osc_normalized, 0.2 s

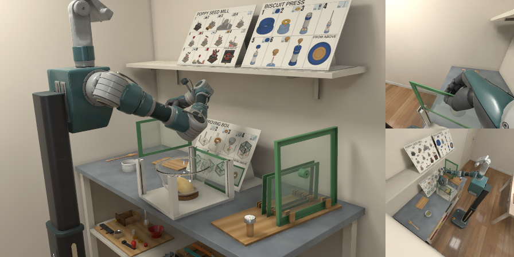R 461 114 347, -65 13 -75, 3 99 14, 0, tips 15 38 124, 20 54 125, 4 53 124, -13 51 121, -28 53 110. Base. Camera -548 -1362 710, 60 76 -23, 77 -63 -5

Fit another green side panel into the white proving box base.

[0.003, 0.005, -0.034, 0.002, 0.001, 0.015, 1.00, 0.000, 0.000, 0.000, 0.000, 0.000, 0.000, 0.000, 0.000, 0.000, 0.000, 0.000, 0.000, 0.000, 0.000, 0.000, 0.000, 0.000, 0.000]
